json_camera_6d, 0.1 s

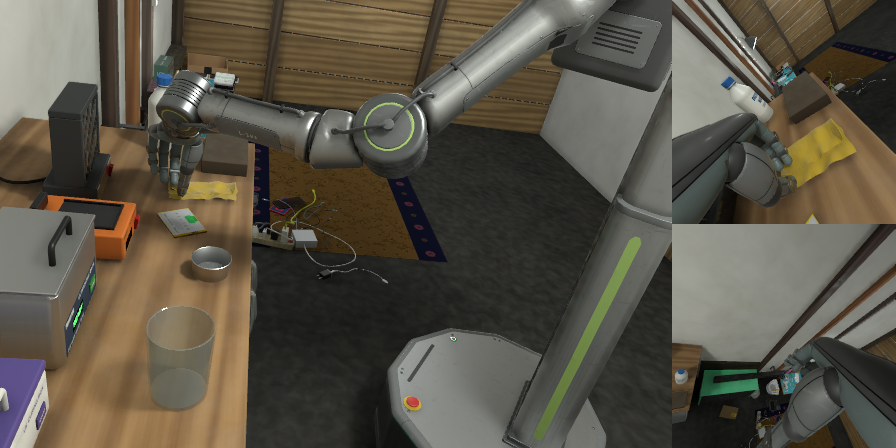R 112 -1037 1092, -16 85 50, -86 -37 36, 114, tips 18 -13 147, 25 124 148, 5 125 149, -15 125 145, -33 123 122. L -297 -79 1120, -24 81 53, 25 58 -77, 16, tips 18 -39 148, 25 -72 149, 5 -73 149, -15 -73 145, -33 -75 130. Camera 1365, 17 -85 -50
{"right": {"position": [0.112, -1.037, 1.092], "rotation": [-0.492, 0.366, -0.790, -0.855, -0.375, 0.359], "gripper": 0.114, "thumb": [0.018, -0.013, 0.147], "index": [0.025, 0.124, 0.148], "middle": [0.005, 0.125, 0.149], "ring": [-0.015, 0.125, 0.145], "little": [-0.033, 0.123, 0.122]}, "left": {"position": [-0.297, -0.079, 1.120], "rotation": [0.938, 0.049, 0.344, 0.253, 0.582, -0.773], "gripper": 0.016, "thumb": [0.018, -0.039, 0.148], "index": [0.025, -0.072, 0.149], "middle": [0.005, -0.073, 0.149], "ring": [-0.015, -0.073, 0.145], "little": [-0.033, -0.075, 0.130]}}

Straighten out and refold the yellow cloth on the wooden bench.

{"right": {"position": [0.112, -1.037, 1.092], "rotation": [-0.492, 0.365, -0.790, -0.855, -0.375, 0.359], "gripper": 0.114, "thumb": [0.018, -0.013, 0.147], "index": [0.025, 0.124, 0.148], "middle": [0.005, 0.125, 0.149], "ring": [-0.015, 0.125, 0.145], "little": [-0.033, 0.123, 0.122]}, "left": {"position": [-0.294, -0.100, 1.108], "rotation": [0.938, 0.051, 0.344, 0.252, 0.581, -0.774], "gripper": 0.016, "thumb": [0.018, -0.039, 0.148], "index": [0.025, -0.071, 0.149], "middle": [0.005, -0.073, 0.149], "ring": [-0.015, -0.073, 0.145], "little": [-0.033, -0.075, 0.130]}}
